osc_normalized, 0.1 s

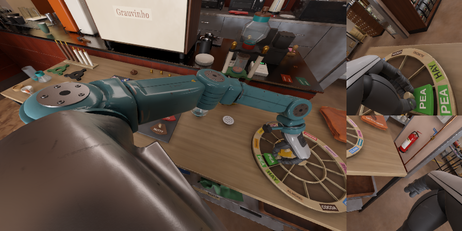R 328 -460 202, 0 0 -100, 94 -34 0, 96, tips 15 -12 123, 21 106 124, 4 106 125. L 543 -80 56, 0 0 -100, 2 100 0, 7, tips 15 -35 124, 24 -57 125, 7 -57 125. Base. Head 52 52. Camera 113 59 523, 39 49 -78, 78 -62 0

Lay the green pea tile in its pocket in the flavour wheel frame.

[0.000, 0.000, 0.000, 0.000, 0.000, 0.000, -1.00, 0.000, 0.000, 0.000, 0.000, 0.000, 0.000, 0.000, 0.000, 0.000, 0.000, 0.000, -0.019, 0.000, 0.001, 0.013, 1.00, 0.000, 0.000, 0.000, 0.000, 0.000, 0.000, 0.000, 0.000, 0.000, 0.000, 0.000, 0.000, 0.000, 0.000]
